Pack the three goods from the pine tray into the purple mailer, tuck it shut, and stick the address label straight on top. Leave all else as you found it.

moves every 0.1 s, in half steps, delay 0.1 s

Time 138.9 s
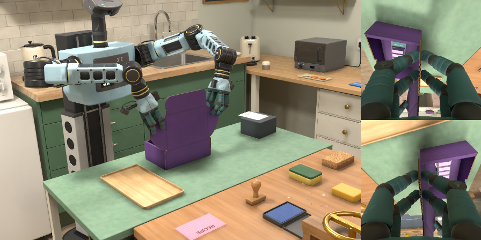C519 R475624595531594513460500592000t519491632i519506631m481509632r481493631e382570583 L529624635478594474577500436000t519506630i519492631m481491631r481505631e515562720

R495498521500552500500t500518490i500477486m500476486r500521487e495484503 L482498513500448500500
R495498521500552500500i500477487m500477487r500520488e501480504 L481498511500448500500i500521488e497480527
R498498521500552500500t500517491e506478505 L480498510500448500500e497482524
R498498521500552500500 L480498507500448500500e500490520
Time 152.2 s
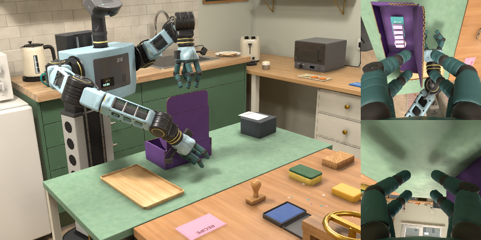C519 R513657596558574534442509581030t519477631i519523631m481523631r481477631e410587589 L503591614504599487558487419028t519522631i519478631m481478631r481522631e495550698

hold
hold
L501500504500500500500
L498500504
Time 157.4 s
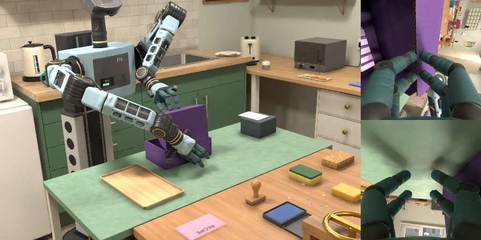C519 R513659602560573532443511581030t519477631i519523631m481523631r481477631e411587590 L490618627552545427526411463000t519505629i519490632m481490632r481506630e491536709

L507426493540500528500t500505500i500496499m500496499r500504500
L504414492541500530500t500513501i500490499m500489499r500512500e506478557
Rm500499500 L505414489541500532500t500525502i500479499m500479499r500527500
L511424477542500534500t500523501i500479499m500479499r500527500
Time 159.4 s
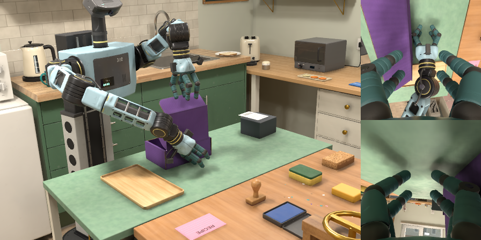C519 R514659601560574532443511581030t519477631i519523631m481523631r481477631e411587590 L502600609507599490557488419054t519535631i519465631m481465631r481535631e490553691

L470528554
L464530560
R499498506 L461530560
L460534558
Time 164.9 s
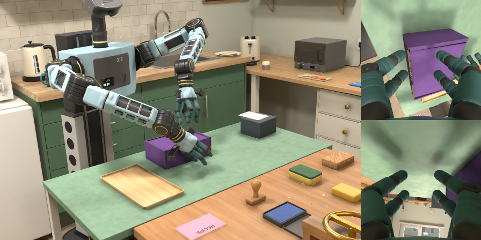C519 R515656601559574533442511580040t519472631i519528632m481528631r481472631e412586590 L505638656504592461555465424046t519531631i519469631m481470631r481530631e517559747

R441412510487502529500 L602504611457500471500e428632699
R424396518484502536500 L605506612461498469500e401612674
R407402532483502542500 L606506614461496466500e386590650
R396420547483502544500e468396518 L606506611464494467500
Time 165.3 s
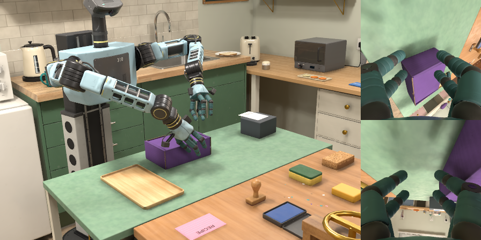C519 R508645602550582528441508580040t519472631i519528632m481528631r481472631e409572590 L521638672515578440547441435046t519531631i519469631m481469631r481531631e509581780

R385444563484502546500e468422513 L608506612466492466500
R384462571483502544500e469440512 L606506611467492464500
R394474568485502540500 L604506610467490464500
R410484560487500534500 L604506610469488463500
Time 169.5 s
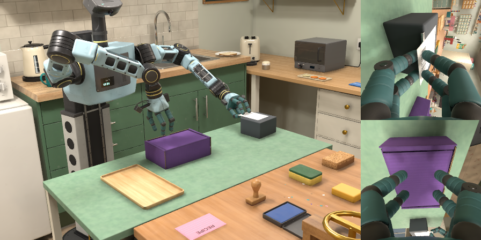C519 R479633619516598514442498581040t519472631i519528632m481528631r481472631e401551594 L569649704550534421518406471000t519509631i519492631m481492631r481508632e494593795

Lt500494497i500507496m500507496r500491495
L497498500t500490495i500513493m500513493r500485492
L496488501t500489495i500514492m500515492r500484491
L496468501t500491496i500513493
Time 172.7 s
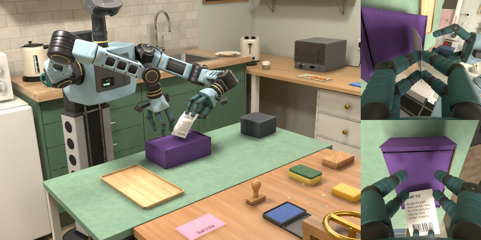C519 R479633619516598514442498581040t519472631i519528632m481528631r481472631e401551594 L505628639428549451464413465000t519506630i519495630m481495630r481507630e517610739

L454502457503528500500
hold
hold
Li500512494m500512494r500484491
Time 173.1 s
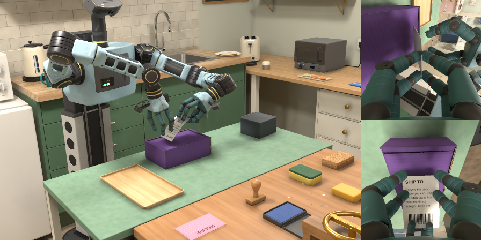C519 R479633618516598514442498581040t519472631i519528632m481528631r481472631e401551594 L498628632421549464460414470000t519506630i519495630m481495630r481507630e515609723

hold
hold
hold
hold
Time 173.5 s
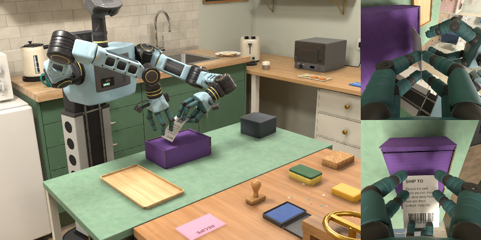C519 R479633619516598514442498581040t519472631i519528632m481528631r481472631e401551594 L498628632421549464460414470000t519506630i519495630m481495630r481506630e515609723

L501498502
hold
hold
hold
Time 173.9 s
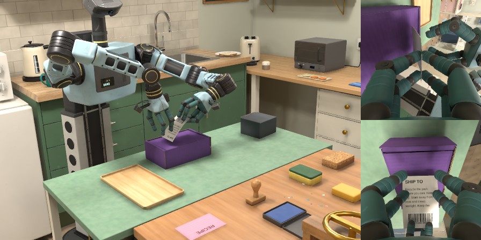C519 R479633619516598514442498581040t519472631i519528632m481528631r481472631e401551594 L499628632421549464460414470000t519506630i519495630m481495630r481506630e515609723

L496516498500500497500
L496534498503500493500
L501548502506500488500
R501500502 L507550507512500482500
R511510509 L510548510517500476500
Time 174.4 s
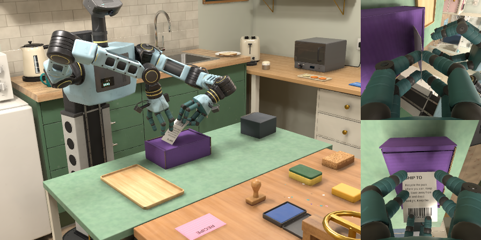C519 R479633619516598514442498581040t519472631i519528632m481528631r481472631e401551594 L499632631422552464457415469000t519506630i519495630m481495630r481506630e515609723

R523522518 L510544510521500470500
R533532526500498500500 L505542507524498465500
R534538527 L501536502524498465500
R529536523 L498526501520500473500
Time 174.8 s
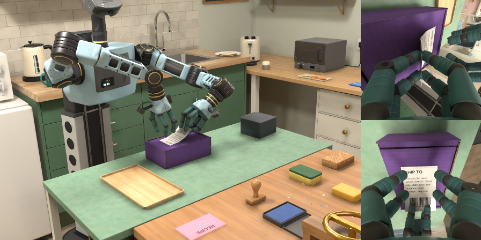C519 R482636621515598514442497581040t519472631i519528632m481528631r481472631e405552595 L500640633430565470446425461000t519506630i519495630m481495630r481506630e515608722

R522534516500500500500 L497512500511500485500
R513530511
R507530507
R503530505
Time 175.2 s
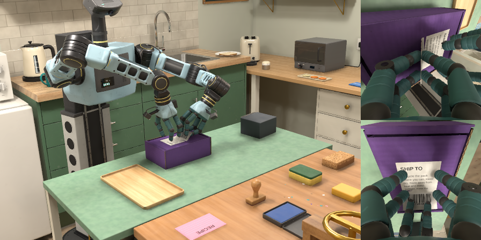C519 R487641624515598514441497581040t519472631i519528632m481528631r481472631e411555597 L501643633439575476438435455000t519507630i519495629m481495630r481506630e515606720

R502530503
hold
R500520503
Rt499498501
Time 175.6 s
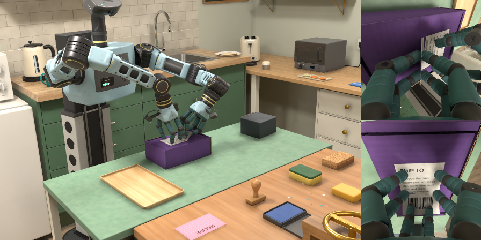C519 R487644624515598513441499581039t519473630i519528632m481528631r481472631e413556598 L501643633439575476438436455000t519506630i519495629m481495630r481506630e515605720

hold
R498518504t499497502
hold
Rt500496503 L497502500t500496498i500506497m500506497r500492496
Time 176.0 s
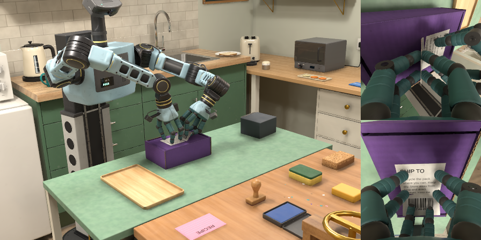C519 R487644624516598512442500581038t518474629i519528632m481528631r481472631e413556598 L501643633439575476438436455000t519506630i519495629m481495630r481506630e515605720

L494500499t500501500i500501500m500499500r500499500
Rt500495503 L493498497t500502500i500498500m500498500r500502500
L492496496t500504500i500496500m500496500r500504500
Rt499494503 L493496497t500509500i500490500m500489501r500510500
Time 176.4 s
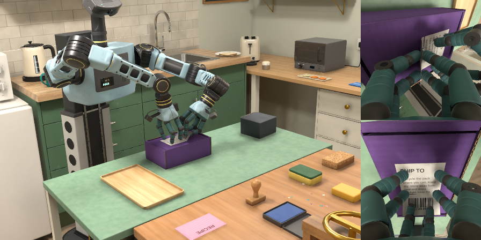C519 R487644624516598511442500581038t519474630i519528632m481528631r481472631e413556598 L500643633439575476438436455000t519509630i519493630m481494629r481508630e515605720

L496494498t500509501i500489501m500487502r500510501
Rt499494503 L501496502t500506501i500492501m500486502
Rt499493503 L506498505m500488502
Rt499493502 L511498509m500491501
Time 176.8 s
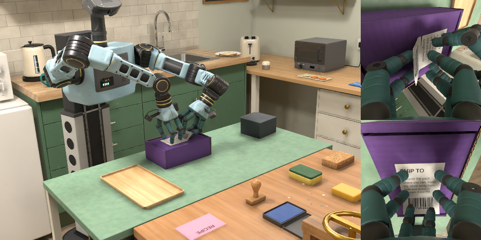C519 R487644624516598511442500581038t519474631i519528632m481528631r481472631e413556598 L500642632439575476438436455018t519517631i519483631m481482631r481517631e515605719

L515498511
Rt500492502 L518498514m500497500
L522498516m500499500
L522498516m500500499
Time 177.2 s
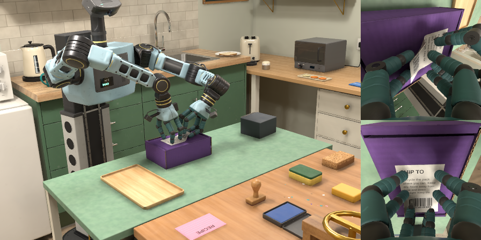C519 R487644624516598511442500581039t518473631i519528632m481528631r481472631e413556598 L501642633439575476438435455019t519518631i519482631m481477632r481518631e515605720

Rt501492502 L522498516m500501500
L522496516
Rt502492501 L526496519i500499501m500500499
L526496519m500500499
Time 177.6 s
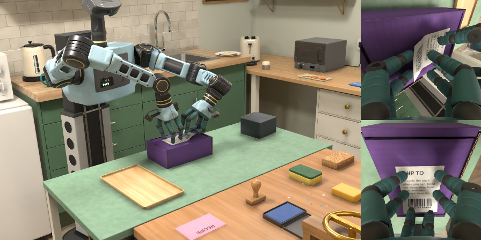C519 R488644624516598512441500581040t517472632i519528632m481528631r481472631e413556598 L503643635439575476438435455019t519518631i519483631m481480632r481518631e516605722

Lm500502499
Lm500502500
Rt501495502
L499500498
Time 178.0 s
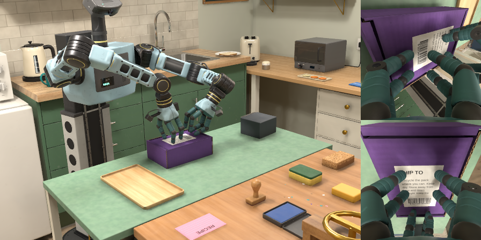C519 R488644625516598511441500581042t519470631i519528632m481528631r481472631e413556598 L506642637439575476438435455020t519518631i519482631m481481631r481518631e516605723

Rt501495502
Rt501495502
Rt501496502
hold
L499502496
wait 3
R501518502498500514500 L522484514496500505500t500506500i500494500m500495500r500506500
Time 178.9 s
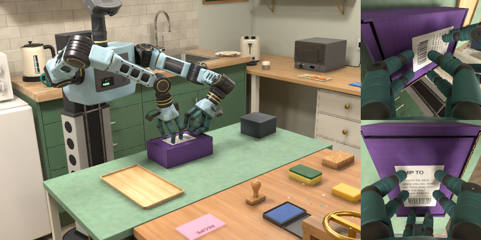C519 R488644624516598511441500581041t519471631i519528632m481528631r481472631e413556598 L506642637439575476438435455019t519518631i519482631m481482631r481518631e516605723

R508516504490502524500 L544466530493502510500t500518500i500482500m500483500r500518500
R517514510486502532500t500496502 L570448550489502515500t500518500i500482500m500482500r500518500
R526512516487502529500t500496501 L581440562487502519500
R532510524492500520500 L577440566487502519500
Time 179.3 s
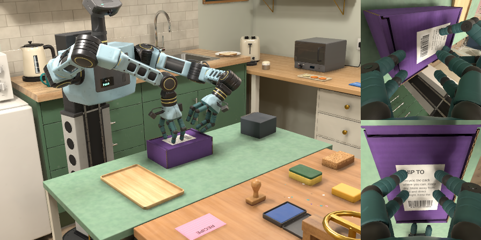C519 R489644625505600504442499581040t520472632i519528632m481528631r481472631e419556603 L513637642435571473441431458051t519534631i519467632m481467631r481533632e517604725

R539508531 L564446565490502517500
R542508534 L547456562
R543506533 L535462559
R544508523 L525466559
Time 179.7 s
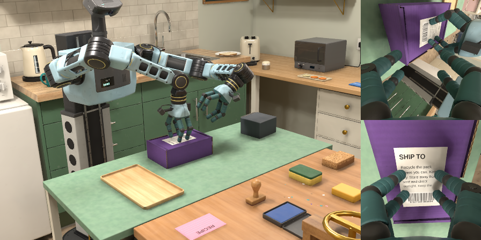C519 R495645629498600501442498582042t519470632i519528632m481528631r481472631e427559610 L523628652429564470447424463057t519537631i519464632m481463631r481537631e519601730

R543508509t499499500 L522468558
R533508488t499500500 L519470558
R519506472 L519472558
R496506464 L518472559
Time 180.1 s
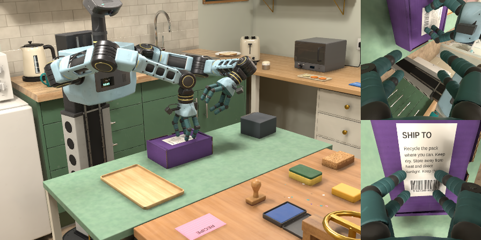C519 R502645630498600501442498581040t519472631i519528632m481528631r481474631e432563614 L527623661429563470448423463057t519537631i519464632m481463631r481537631e520599737

R475506459t499497501 L517474554
R459506460r500497501 L511480539
R453506462r500497501 L504488522
R461506474t501496501r500497501
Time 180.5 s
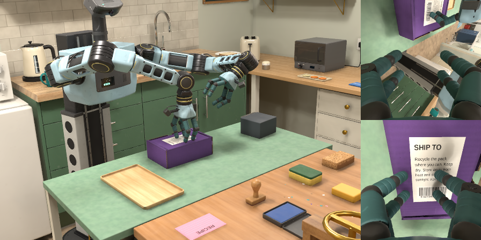C519 R499645625499600501442498581039t517473631i519528632m481528631r481473631e430563611 L530620669429563470448423463057t519537631i519464632m481463631r481537631e520598743

hold
hold
hold
Rt501498500
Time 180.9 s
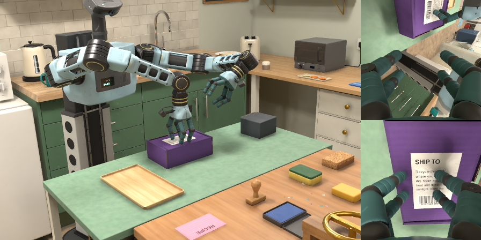C519 R496644622499600501441498581041t518471631i519528632m481528631r481472631e426561608 L530619670429563470448423463057t519537631i519463632m481463631r481537631e520598744

hold
hold
Rt501499500
L496498498
Rt501500500
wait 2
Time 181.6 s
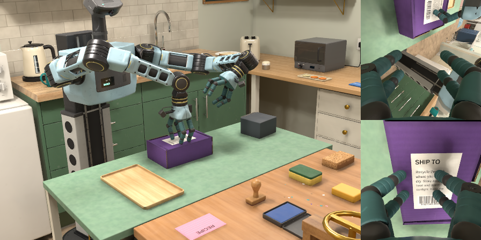C519 R496645622499600502441498581041t519471631i519528632m481528631r481472631e426561607 L530619670429563470448423463057t519537631i519464632m481463631r481537631e520598744

R484476492t500493500i500506499m500507500r500491500
R468446486t500489500i500509499m500509500r500487500
R437422481505502494500t499491500i500508500e430438467
R405414484511502487500t499497500r500496500
R379418486514502482500t499501500r500501500
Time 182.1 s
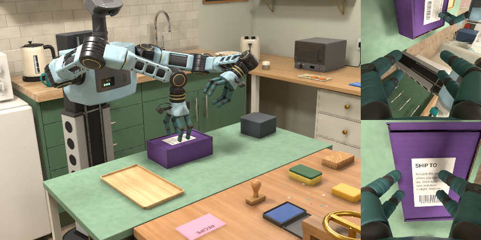C519 R492639620499600502442498581057t519462631i519535631m481535631r481462631e422556605 L530619669428563471448423463057t519537631i519464632m481463631r481537631e520598744

R367422490516500481500t500502500
R364426489516500481500e327482437
R368430491516500481500e323510442
R381438492516500484500
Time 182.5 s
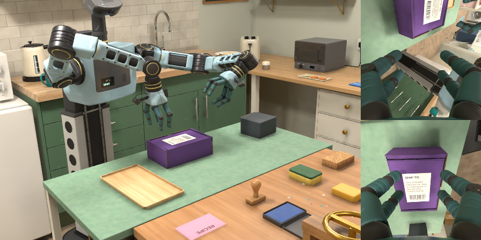C519 R474626618510599509442498582058t518463631i519537631m481537631r481462631e398547595 L530619670428563470448423463057t519537631i519464632m481463631r481537631e520598744

R400450495512500486500e362540466
R432466497
R463482500505498497500
L498500501
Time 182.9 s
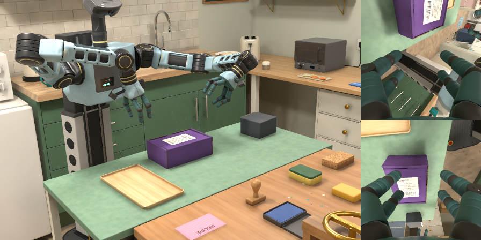C519 R458618617519597516442498582058t519463631i519537631m481537631r481462631e374552589 L530619669428563470448423463057t519537631i519464632m481463631r481537631e520598744

hold
hold
hold
hold
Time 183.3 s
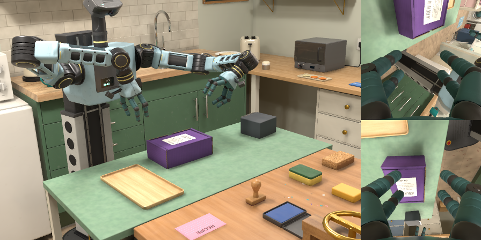C519 R456617617519597517442497581058t519463631i519537631m481537631r481462631e372553589 L530619669428563470448423462057t519537631i519463632m481463631r481537631e520598744

hold
hold
hold
hold
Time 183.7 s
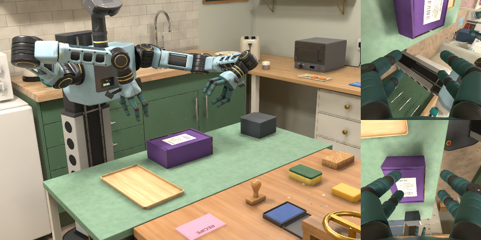C519 R456617617519597517442497581058t519463631i519537631m481537631r481462631e372553589 L530619669429563470448424462057t519537631i519464632m481463631r481537631e520598744

hold
hold
hold
hold
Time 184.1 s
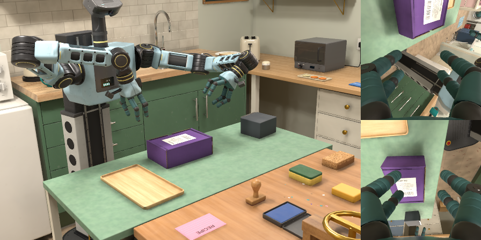C519 R456617617519597517442497581058t519463631i519537631m481537631r481462631e372553589 L530619669429563470448423462057t519537631i519463632m481463631r481537631e520598744

done
